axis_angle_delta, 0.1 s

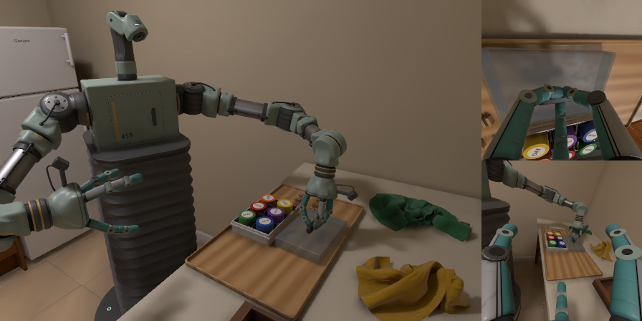R 472 -123 1066, -14 99 -7, 96 11 -27, 142, tips 0 -82 147, 71 41 147, -71 41 147. L 555 379 860, 11 -22 -97, 80 -56 21, 7, tips 0 8 145, 6 -1 142, -15 -12 146. Base. Camera 1115 -216 1384, -80 48 -37, 52 86 -1

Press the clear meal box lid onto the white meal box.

right position: 0.0 0.0 0.0; rotation: 0.18 0.98 -0.13 0.1
left position: 0.0 0.0 0.8; rotation: 0.39 -0.86 -0.33 0.2; gripper: 1.4; thumb: 0.0 -1.9 -1.3; index: -1.8 0.4 -1.1; middle: 2.7 2.1 -2.0
base: 0.0 0.0 0.0
